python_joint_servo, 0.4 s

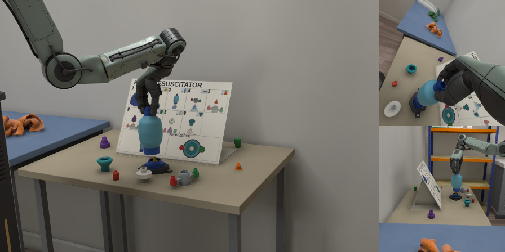R joints 41 14 91 39 -109 -89, 487 -193 977, 1 1 -100, 50 87 1, 27, tips 20 33 148, 31 80 150, 8 79 150, -13 51 67. Torso joints 821. Base. Camera -890 -992 1328, 87 42 -25, 42 -91 -4
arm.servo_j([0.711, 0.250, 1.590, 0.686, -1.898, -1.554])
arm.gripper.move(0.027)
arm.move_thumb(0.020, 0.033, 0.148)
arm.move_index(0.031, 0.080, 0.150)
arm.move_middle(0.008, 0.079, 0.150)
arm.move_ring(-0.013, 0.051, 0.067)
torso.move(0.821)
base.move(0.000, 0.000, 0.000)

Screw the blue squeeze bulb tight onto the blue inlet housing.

arm.servo_j([0.720, 0.258, 1.550, 0.672, -1.874, -1.578])
arm.gripper.move(0.013)
arm.move_thumb(0.022, 0.054, 0.142)
arm.move_index(0.030, 0.068, 0.147)
arm.move_middle(0.008, 0.069, 0.146)
